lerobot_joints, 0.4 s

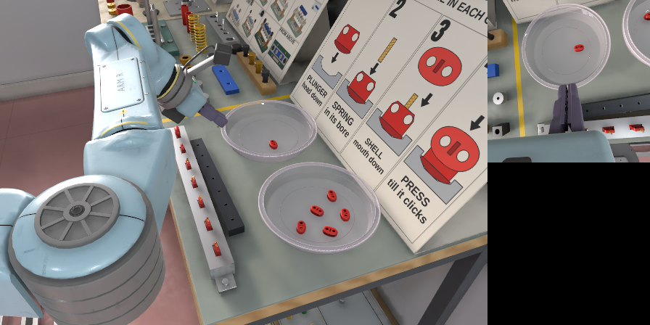R joints 26 92 92 114 82 -110 120, 621 176 66, 67 0 -74, 3 -100 3, 1. Torso joints 494. Base. Camera 499 -358 445, 22 72 -66, 95 -31 -2
{"j1.pos": 26.4, "j2.pos": 92.1, "j3.pos": 92.4, "j4.pos": 114.3, "j5.pos": 82.5, "j6.pos": -110.4, "j7.pos": 119.6, "grip.pos": 2, "t1.pos": 493.6, "forward.pos": 0.0, "left.pos": 0.0, "turn_left.pos": 0.0}

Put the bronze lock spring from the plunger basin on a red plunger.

{"j1.pos": 27.4, "j2.pos": 93.0, "j3.pos": 85.4, "j4.pos": 128.0, "j5.pos": 69.1, "j6.pos": -121.8, "j7.pos": 135.1, "grip.pos": 1, "t1.pos": 497.2, "forward.pos": 0.0, "left.pos": -0.2, "turn_left.pos": 0.0}
